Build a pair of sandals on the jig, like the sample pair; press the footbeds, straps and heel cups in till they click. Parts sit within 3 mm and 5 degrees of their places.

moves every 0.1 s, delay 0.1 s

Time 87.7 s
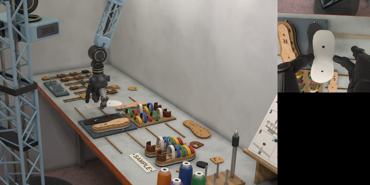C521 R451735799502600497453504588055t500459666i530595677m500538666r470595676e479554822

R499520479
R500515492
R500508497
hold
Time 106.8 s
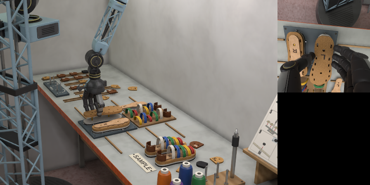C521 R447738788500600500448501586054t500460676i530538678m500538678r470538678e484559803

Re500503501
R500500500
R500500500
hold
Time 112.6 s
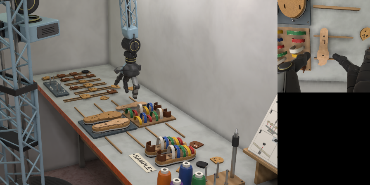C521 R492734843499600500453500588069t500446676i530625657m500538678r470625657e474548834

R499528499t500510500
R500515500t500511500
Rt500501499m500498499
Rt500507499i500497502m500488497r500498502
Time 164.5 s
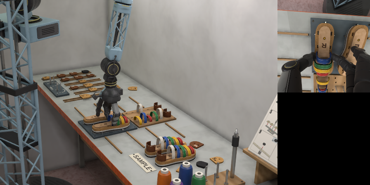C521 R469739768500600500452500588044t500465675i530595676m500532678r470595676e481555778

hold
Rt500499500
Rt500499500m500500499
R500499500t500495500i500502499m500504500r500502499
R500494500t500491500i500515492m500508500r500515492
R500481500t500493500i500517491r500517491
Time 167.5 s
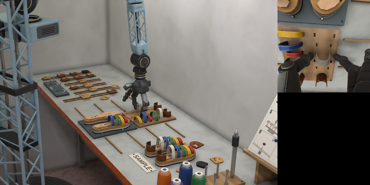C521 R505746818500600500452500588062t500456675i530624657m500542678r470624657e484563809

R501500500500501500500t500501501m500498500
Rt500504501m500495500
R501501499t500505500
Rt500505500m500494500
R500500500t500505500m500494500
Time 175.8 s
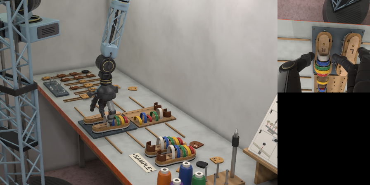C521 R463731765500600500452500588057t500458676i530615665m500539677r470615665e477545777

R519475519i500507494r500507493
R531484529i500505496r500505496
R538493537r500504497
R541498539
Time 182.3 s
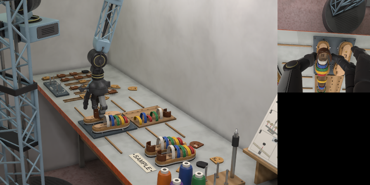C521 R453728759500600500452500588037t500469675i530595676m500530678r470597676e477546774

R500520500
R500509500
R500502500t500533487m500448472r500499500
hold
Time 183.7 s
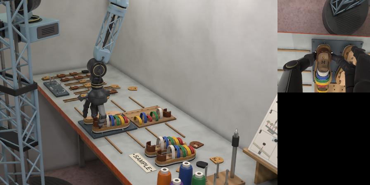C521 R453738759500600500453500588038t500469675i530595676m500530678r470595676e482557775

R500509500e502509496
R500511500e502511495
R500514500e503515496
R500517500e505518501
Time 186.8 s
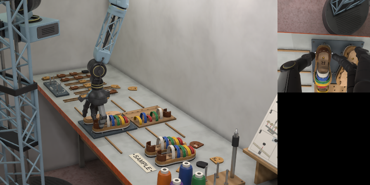C521 R453737759500600500453500588057t500459676i530607670m500539678r470607670e481556774

R508467505i500512490r500513490
R521477512i500509493
R535487519r500503497
R544496525r500505496
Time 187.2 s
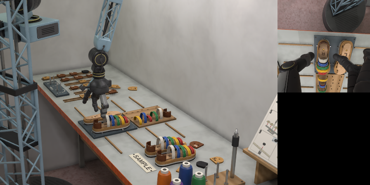C521 R457724761500600500453500588060t500458676i530622659m500540678r470621660e475541774

R547502526
R548505526r500504497
R548506526r500501499
R548506527
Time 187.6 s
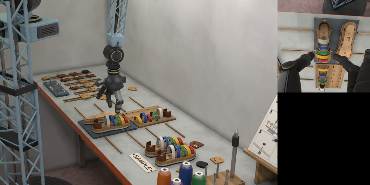C521 R475724771500600500453500588060t500458676i530624657m500540678r470625657e475538778

R548507527
R548507527
R547508527r500502498
R548508527
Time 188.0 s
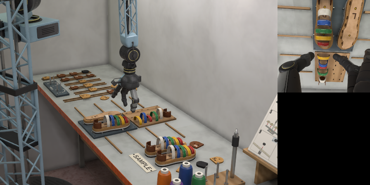C521 R494727782499600500453500588060t500458676i530624657m500540678r470623659e477542780

R546512526
R541518523r500503497
R533525519e512530513
R520531511e512533512
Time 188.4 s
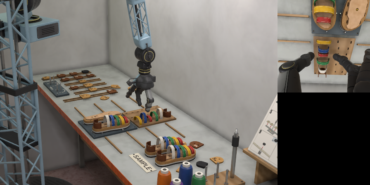C521 R514733794499600500453500588060t500458676i530624657m500540678r470623659e482554783

R508535504e511534510
R500532500e508529505
R499525499e506523504
R499514500e503512502
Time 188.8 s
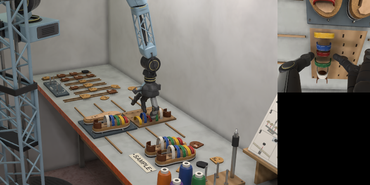C521 R517745796499600500453500588060t500458676i530624657m500540678r470622659e485564785

R500506500e501504501
R500501500500500499500e500501501
Rm500500501
R500501500
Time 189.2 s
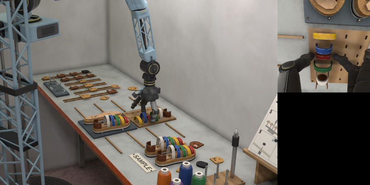C521 R517748796500600500453500588060t500458675i530624657m500541677r470622659e485567786

hold
hold
R500500500t500503500m500497500r500502498
R501498499t500505500m500495500
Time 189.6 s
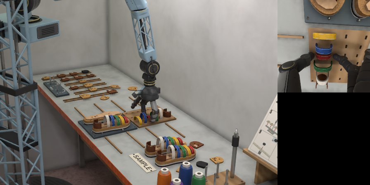C521 R517748796500600500453500588059t500458675i530624657m500540678r470622659e485567785

hold
Rt500505500m500495500
Rt500504500m500495500
Rt500504500m500495500
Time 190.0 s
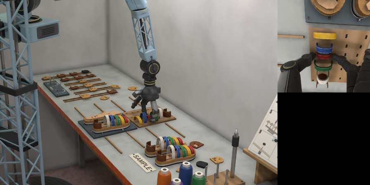C521 R518748796500600500453500588049t500463676i530624657m500535678r470621660e485567785

Rt500504500m500495500
Rt500501500m500499500
Rt500505499i500497502m500491498r500502498
R500499500t500510497i500493506m500484495r500498502
R500495500t500513496i500492506m500479493r500494505
R499488500i500492506r500492506
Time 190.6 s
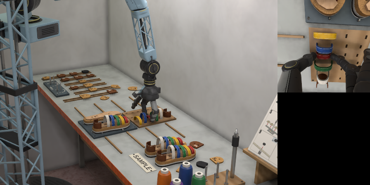C521 R518747796500600500453500588043t500465676i530621660m500531678r470620661e485567785

R499480500t500514497i500492506m500480494r500492506
R499473500i500492505r500494505
R495470501i500492505r500493504
R488470502i500492505r500496503
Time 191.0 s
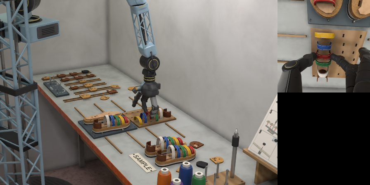C521 R517740796501600500453500588041t500466675i530611667m500530677r470612668e484560785

R473475504i500492505
R460482505i500492505
R450490506i500492504
R448495507
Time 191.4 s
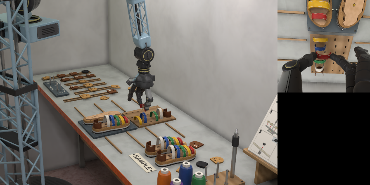C521 R505730797501600500453500588041t500466675i530600674m500530678r470607671e479546790

R447499507
R448501506i500498501
R449506506
R454511505
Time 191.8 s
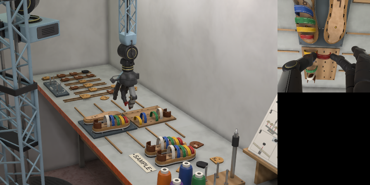C521 R484729799501600500453500588041t500466676i530596676m500530678r470608671e478544804

R468517504
R483519502
R493514501
R497507500
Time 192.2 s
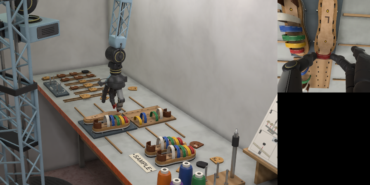C521 R473735801501600500453500588041t500466676i530595676m500530678r470608671e480550811

R499502500
hold
hold
hold
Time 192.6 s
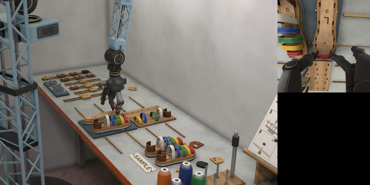C521 R473737801500600500453500588041t500466676i530595676m500530678r470608671e480552812

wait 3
R500501502
R499502503500500501500
R499502503
R500503501
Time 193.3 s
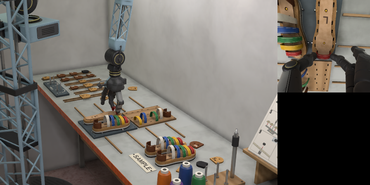C521 R472737801500600500453500588041t500466676i530595676m500530678r470608671e480553812

R500504500
R500505500
R501505500
R501505500
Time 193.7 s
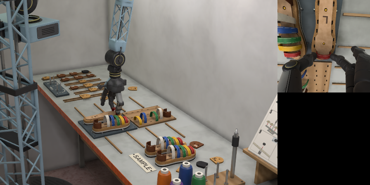C521 R472739802499600500453500588041t500466676i530595676m500530678r470608671e481554812

hold
hold
hold
R499501500t500510497m500485496
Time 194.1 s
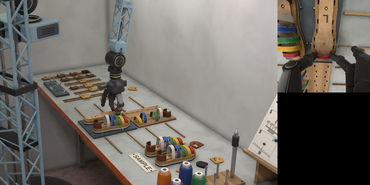C521 R473740802500600500453500588041t500466676i530595676m500530678r470608671e481555813

Rt500503499m500495499
Rt500499500m500501500
R500499500
R500498500t500499500
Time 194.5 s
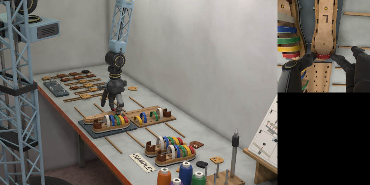C521 R472740802500600500453500588044t500465676i530595676m500532678r470608671e481556813

R500495500t500499500m500500499
R500488500t500497500m500502500
R500482500t500496500m500504500
R500485500i500502499r500501499
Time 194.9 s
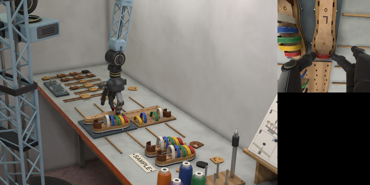C521 R472737802500600500453500588047t500463676i530595676m500533678r470608671e481553812

Rt500498500i500515492r500508494
Ri500517491r500511492
Ri500516490m500501500r500511492
Ri500514490r500506495
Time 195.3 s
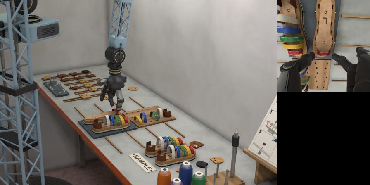C521 R472735802499600500453500588052t500461676i530611668m500536678r470615665e480550812

Rt500503500i500514489m500497500r500510492
R500501500t500506500m500493500
Rt500510500m500490500
R500501500t500511500m500489500
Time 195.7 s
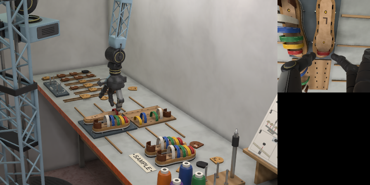C521 R472735802499600500453500588045t500464676i530624658m500532678r470623658e480550812

R500501500t500511500m500489500
Rt500503499m500496499
R500501500t500513496i500497502m500480493r500495504
R500502500t500501500i500500499m500499500r500501500
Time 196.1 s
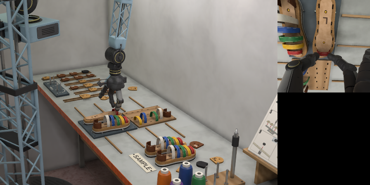C521 R472735802499600500453500588020t500475675i530624658m500518676r470623658e480550812

R500503500t500502501i500501499m500501502
R500505500t500501501i500501499m500499501r500502499
R500507500t500514495i500496504m500477490r500495505
R499511500t500500501i500501500m500503501r500501500
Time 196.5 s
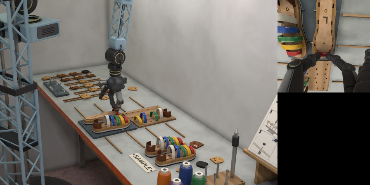C521 R473736802499600500453500588015t500478675i530624657m500516676r470624657e480551812

R500515499t500503499i500499501m500496499r500499501
R500518499i500498502m500497500r500499500e506518501
R500519499r500498502
hold
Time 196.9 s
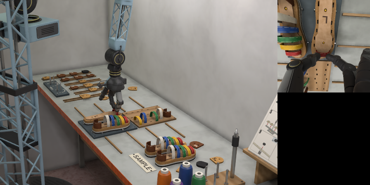C521 R473737802500600500453500588016t500477674i530621661m500517674r470619662e481553812

hold
hold
hold
R500512499t500503500
R500505499t500496501i500501499m500505504r500502498
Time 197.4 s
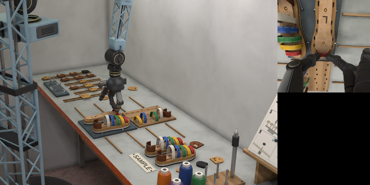C521 R473737802500600500453500588017t500477674i530621661m500517673r470620661e481553813

R500496499t500482502i500503497m500521505r500503497
R499489499t500473501i500504496m500532504r500505496
R499489500t500475501m500527502
Rt500485500m500515500
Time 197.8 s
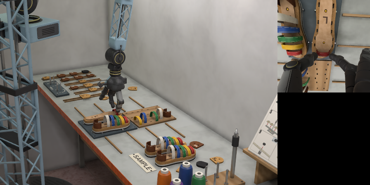C521 R473736801500600500453500588047t500464676i530620661m500534678r470620661e480551811

Ri500503497
R501500500
hold
Ri500503497
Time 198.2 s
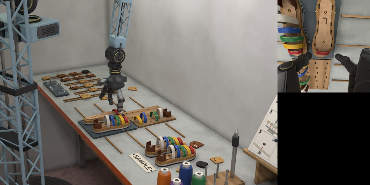C521 R473734801499600500453500588076t500449676i530619662m500549678r470625657e479549811

hold
Ri500503497
Ri500503497
Ri500503497
hold
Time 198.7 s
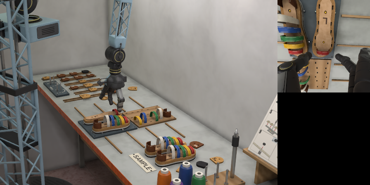C521 R473734801500600500453500588076t500449676i530616665m500549678r470625657e479549811

R502499499i500505496
R515495493i500506495
R530491486i500505496
R542488480i500505496
R548488477i500505496
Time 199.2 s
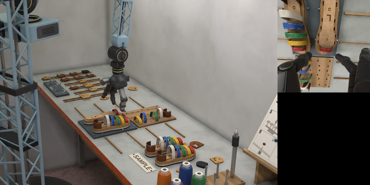C521 R478732799500600500453500588076t500449676i530619662m500549678r470625657e479547805

R549491477i500505496
R546497479
R534509484
R522522490i500502498
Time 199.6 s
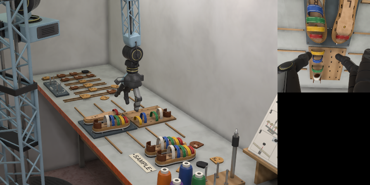C521 R497729791499600500453500588076t500449676i530623658m500549678r470625657e478545786

R509535497500500499500
R503541499
R499537500
R499527500
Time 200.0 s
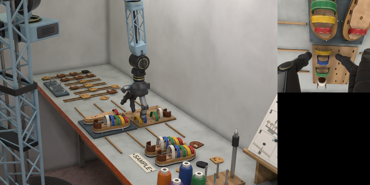C521 R503741788499600500453500588076t500449676i530623659m500549678r470625657e482557782

R499515501
R500506501
hold
hold
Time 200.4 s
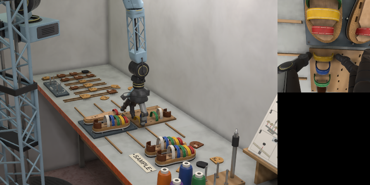C521 R503748788500600500453500588076t500449676i530623659m500548678r470625657e484564783

R499499500t500503500i500502498m500496500
R499497500t500505500m500495500
R499497500m500495500
Rt500505500m500495500
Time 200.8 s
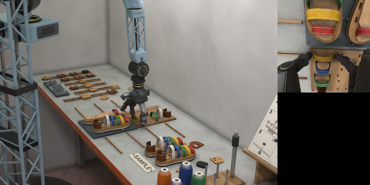C521 R503747788500600500453500588070t500452676i530622659m500545678r470625657e484563784

R500499500t500505500m500495500
Rt500505500m500495500
Rt500501500m500500501
Rt500505499i500501499m500492499r500498502
